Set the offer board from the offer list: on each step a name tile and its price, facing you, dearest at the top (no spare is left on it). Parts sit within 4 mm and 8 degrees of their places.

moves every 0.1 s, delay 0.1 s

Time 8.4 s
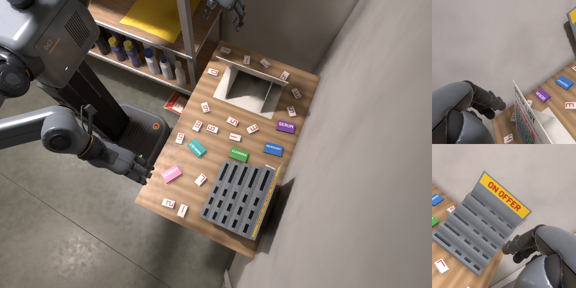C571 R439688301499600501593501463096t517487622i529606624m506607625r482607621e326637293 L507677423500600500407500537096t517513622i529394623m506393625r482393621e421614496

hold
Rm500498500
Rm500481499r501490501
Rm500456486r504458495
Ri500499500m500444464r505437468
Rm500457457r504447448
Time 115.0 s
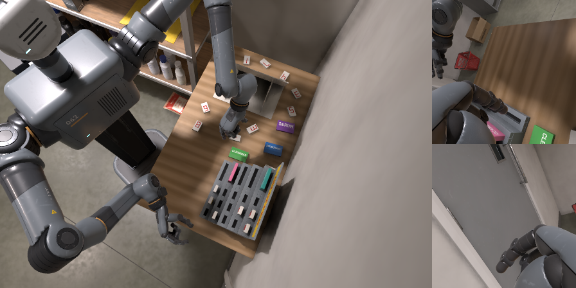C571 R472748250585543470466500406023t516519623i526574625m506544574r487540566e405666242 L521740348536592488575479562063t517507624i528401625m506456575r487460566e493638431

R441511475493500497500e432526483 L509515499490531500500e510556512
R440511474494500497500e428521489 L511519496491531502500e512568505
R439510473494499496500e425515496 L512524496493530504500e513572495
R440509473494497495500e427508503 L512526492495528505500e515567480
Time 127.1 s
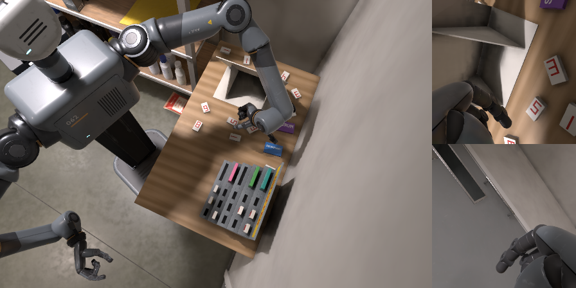C571 R403757222594521472474487404023t516519623i526574625m506544575r487540567e335675242 L526750361435576500466471410026t517483623i526425625m506456575r487460567e514650400

L500527517518498486500
L499528515514498488500
L498527512510498490500
L497526509507499493500
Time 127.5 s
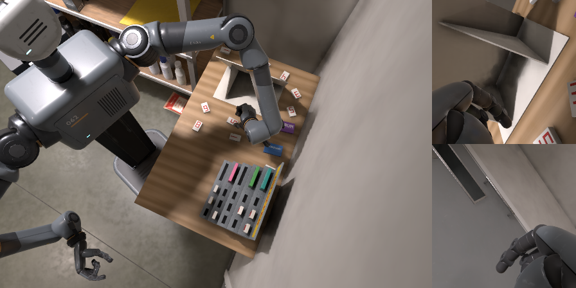C571 R403757222593522472474487404023t516519623i526574625m506544575r487540567e335675242 L526761369452585520466503406026t517483623i526425625m506456575r487460567e517656390

L496522506504499496500
L496518504e501516499
L498511502500500499500e501512503
Le500506502
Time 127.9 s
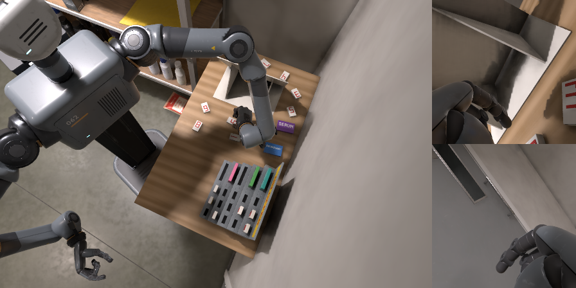C571 R403757222593522472474487404023t516519623i526574625m506544575r487540567e335675242 L525771372457587525468512406026t517483623i526425625m506456575r487460567e517663387

hold
hold
L497508500
L495516500499501500500
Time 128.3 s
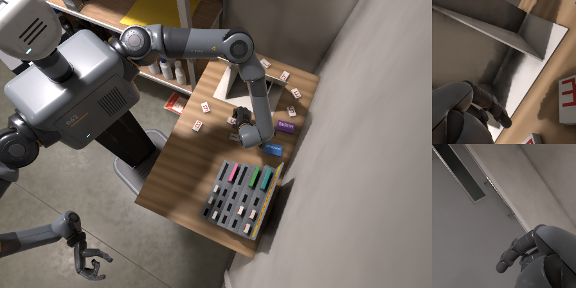C571 R403757222594521472474487404023t516519623i526574625m506544575r487540567e335675242 L525772373458587526468512406026t517483623i526425625m506456575r487460567e517664387

L496518501
L497515502
L497510502
L498506501t500497500i500503500
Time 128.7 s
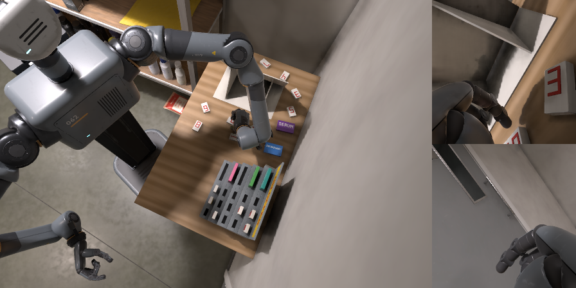C571 R403757222594521472474487404023t516519623i526574625m506544575r487540567e335675242 L523779373458587525467511406026t517483623i526425625m506456575r487460567e517669385

Lt500492500i499508500
L500502501t500495500i499506500
L500502501t501494499i500505499m500500499r500500499
L500501501t502488498i499511497m500500497r500500497
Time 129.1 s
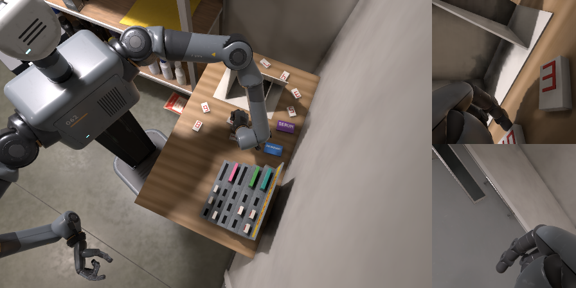C571 R403757222594521472474487404023t516519623i526574625m506544575r487540567e335675242 L523780373458587525467511406019t516478623i526431625m506456575r487460567e517670385

L500498501t503481496i499516495
L500493501t502486497i499512497m500500497r500500497
L500487500t501492499i499507499m500500497r500500497
L500484500t502495499i500505499m500500497r500500497
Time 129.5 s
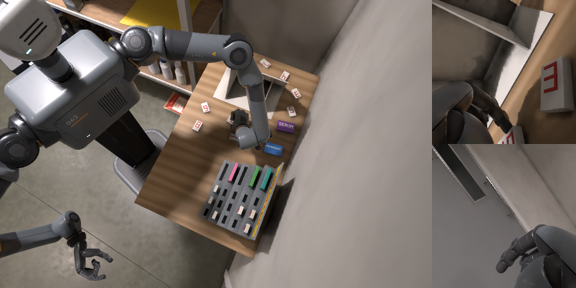C571 R403757222594521472474487404023t516519623i526574625m506544575r487540567e335675242 L523780373458587525467511406013t516474623i525434624m506456572r487460564e517669386

L499489500m500500497r500500497
L500496500m500500497r500500497
Lt501492499i499508498m500500497
Lm500500497r500499498
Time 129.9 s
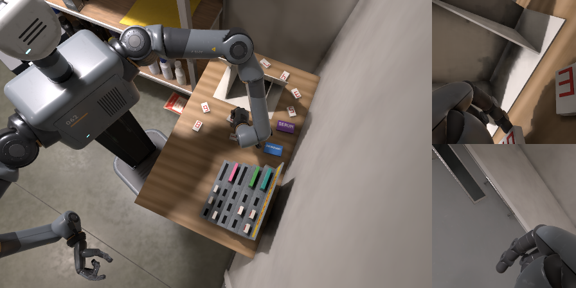C571 R403757222594521472474487404023t516519623i526574625m506544575r487540567e335675242 L523775373458587525467511406014t516475623i525433624m506456569r487460560e517666387

L500499499
L499493494497501496500m500500497r500499498
L498485487494501492500
L498478478491502490500
